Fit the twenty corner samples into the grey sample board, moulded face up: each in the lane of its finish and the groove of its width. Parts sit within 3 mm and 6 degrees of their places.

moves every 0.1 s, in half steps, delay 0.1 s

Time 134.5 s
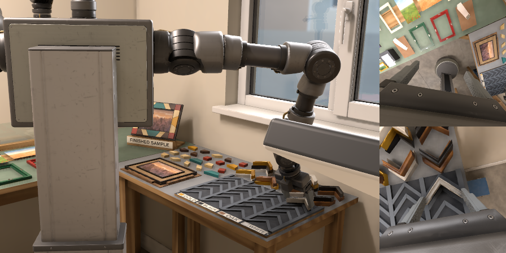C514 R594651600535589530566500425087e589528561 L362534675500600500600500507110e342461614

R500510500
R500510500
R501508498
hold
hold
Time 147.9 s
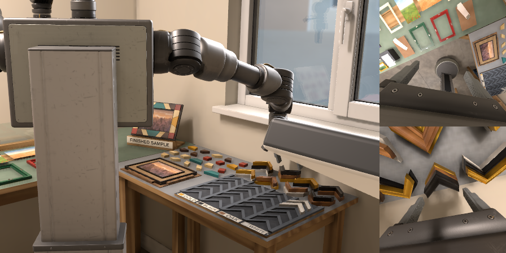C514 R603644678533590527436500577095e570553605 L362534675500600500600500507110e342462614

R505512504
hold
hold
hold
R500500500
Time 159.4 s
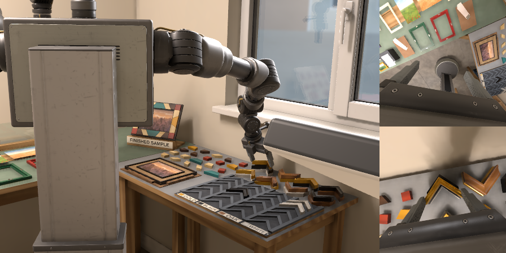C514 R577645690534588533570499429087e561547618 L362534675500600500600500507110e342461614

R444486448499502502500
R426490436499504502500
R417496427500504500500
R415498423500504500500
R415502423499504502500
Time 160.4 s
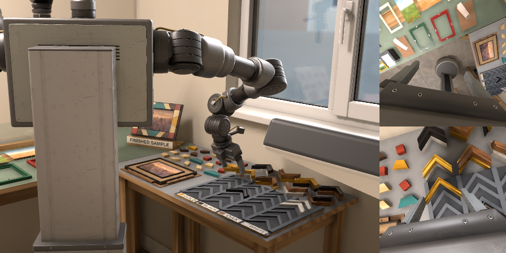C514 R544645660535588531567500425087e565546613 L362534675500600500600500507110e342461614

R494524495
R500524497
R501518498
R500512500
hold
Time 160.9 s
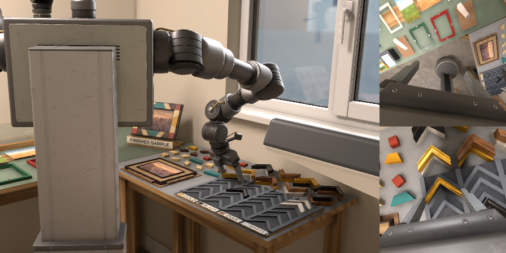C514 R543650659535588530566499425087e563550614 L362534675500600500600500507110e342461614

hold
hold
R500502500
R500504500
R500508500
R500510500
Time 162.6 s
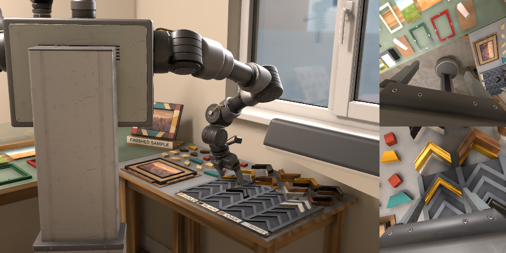C514 R543653659536588531566500424095e562552614 L362534675500600500600500507110e342461614

R501476498
R504468498499506502500
R512468494498514503500
R532472484496536505500
R553478473495562506500
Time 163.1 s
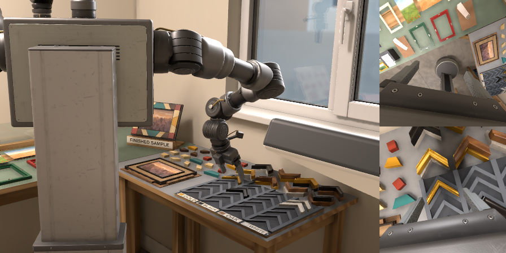C514 R544647658536589528561500421095e564549614 L362534675500600500600500507110e342461614

R574488463496586512500e508486496
R587494456496604515500
R595498452498612519500
R594500449501614518500
R596500450505614516500
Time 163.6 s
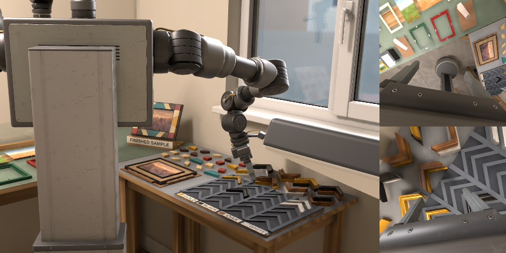C514 R564645649534594495486500401095e567546611 L362535675500600500600500507110e342461614

R596500450508614516500
R596500450510612513500
R596498450514614511500
R595498452517612508500
R595498452516612505500
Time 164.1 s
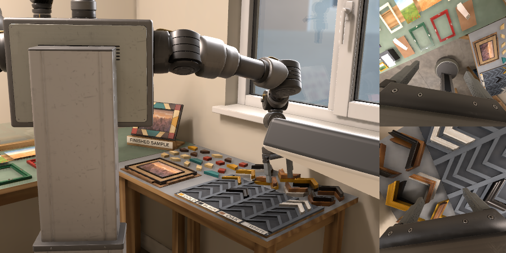C514 R587645637509598482410500457095e575545600 L362534675500600500600500507110e342461614

R596500450517612501500
R593500450518612499500
R591500454518608493500
R587498456516602492500
R570502465512582491500e513490467
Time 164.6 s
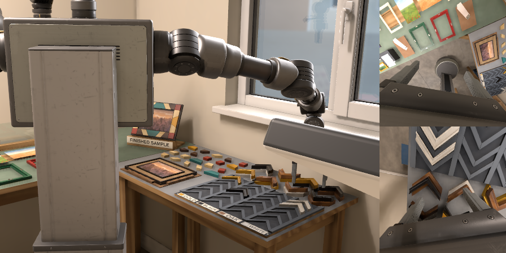C514 R611645625498600495412500548095e581544587 L362534675500600500600500507110e342461614

R551504473508560493500
R525508487504534495500
R510508493501514498500
R503506500
R500504500500500500500
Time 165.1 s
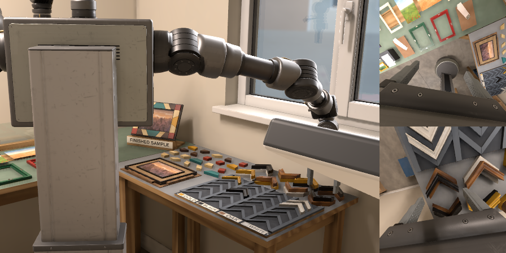C514 R619646620500600500436500577095e583544582 L362534675500600500600500507110e342461615

hold
hold
hold
R500514500
R500526497
R498530499
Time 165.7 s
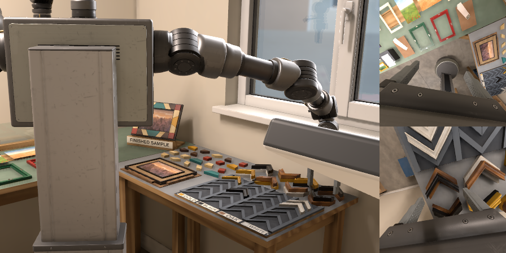C514 R620647620500600500436500577095e582545583 L362534675500600500600500507110e342461615

R500522500
hold
R500504500
hold
hold
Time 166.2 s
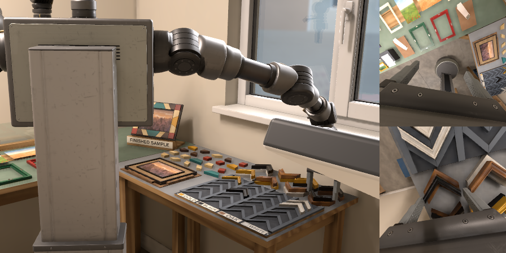C514 R619652620500600500436500577095e581549585 L362534675500600500600500507110e342461615

hold
R500500500500502500460
R501500498500502500460
R498500499500500500460
hold
R500498500500500500490
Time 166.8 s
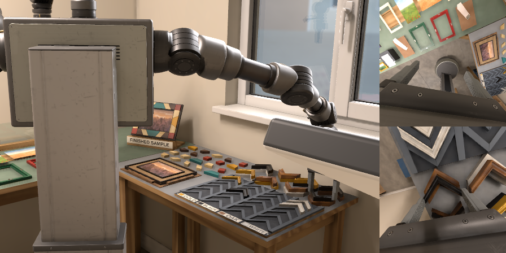C514 R620652620500600500436500577087e581549585 L362534675500600500600500507110e342461615

R501498498500500500490
R500500500500500500490
hold
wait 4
R500488500
R497478500500496500500
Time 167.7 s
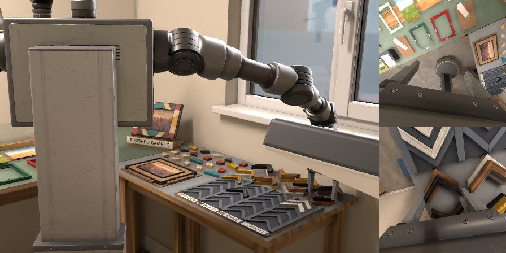C514 R619652620500600500436500577087e581549585 L362534675500600500600500507110e342461615

R490470503500484500500
R477472507500468500500
R462476511500444500500
R447482517500422500500
R437490520500404500500
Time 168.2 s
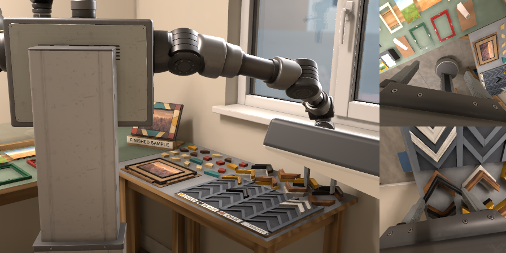C514 R616647622501600500422500562087e584542581 L362534675500600500600500507110e342461614

R433494522499400502500
R430498522499398502500
R430500522499396502500
R430500519502394501500
R430500522502396501500
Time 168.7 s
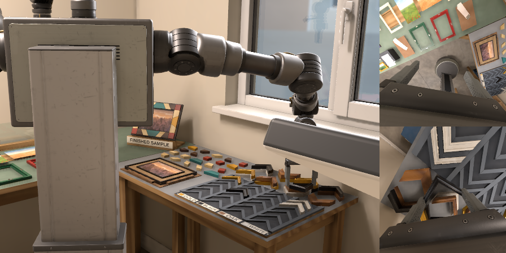C514 R599645627500600500402500483087e585539579 L362534675500600500600500507110e342461614

R431500521500398500500
R430500522500396500500
R430500522500394500500e494502521
R431500521499396502500e492502527
R432500523500396500500
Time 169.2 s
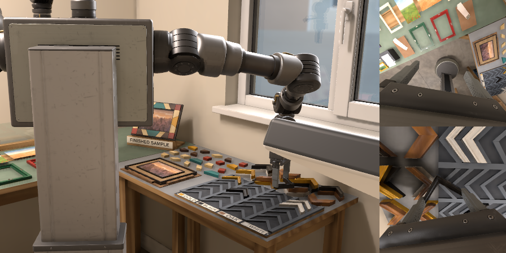C514 R582645632499600500452500412087e584539582 L362534675500600500600500507110e342461614

R431500521500396500500
R431500521500398500500
R435502519500402500500
R441506518500414500500
R456512514500432500500
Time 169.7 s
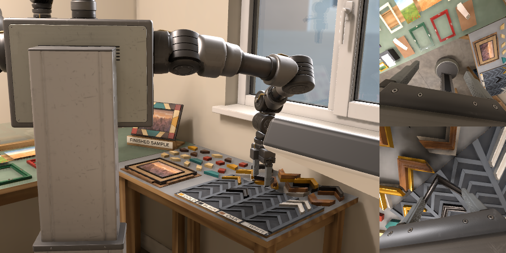C514 R566645637499600500536500407087e581541589 L362534675500600500600500507110e342462614

R473516509500458500500
R488520503500480500500
R496520499500494500500
R500520500500498500500
R500514500
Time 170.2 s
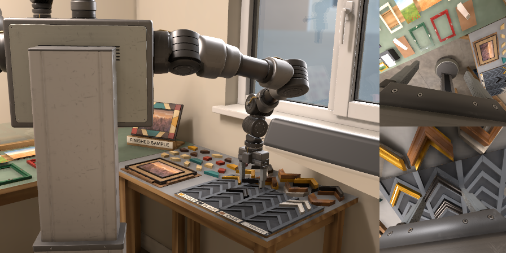C514 R559649639499600499566500425087e579545593 L362534675500600500600500507110e342462614

R500510500
hold
hold
hold
R498502499
R498504499
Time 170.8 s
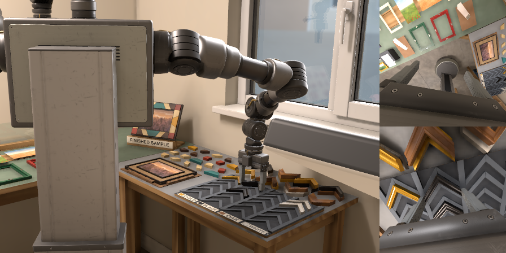C514 R559652639499600499566500425087e578546594 L362534675500600500600500507110e342462614

R498508499
R500510500
R500510500
R500508500
hold
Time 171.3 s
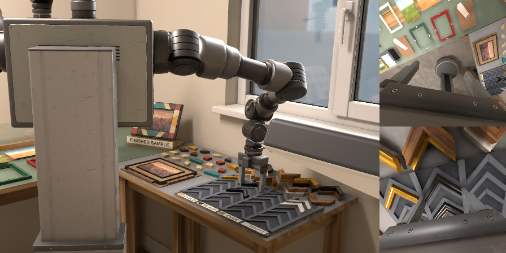C514 R559654639499600499566500425087e578547594 L362534675500600500600500507110e342462614

hold
R501500498500500500510
R501500498500500500508
hold
hold
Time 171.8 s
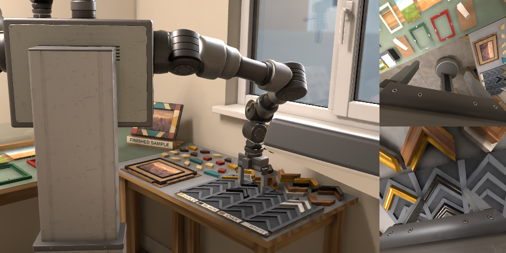C514 R559654639499600500566500425097e578547594 L362534675500600500600500507110e342462614

hold
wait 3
R500488500
R500476500
R502464501500504500500
R504464501500514500500
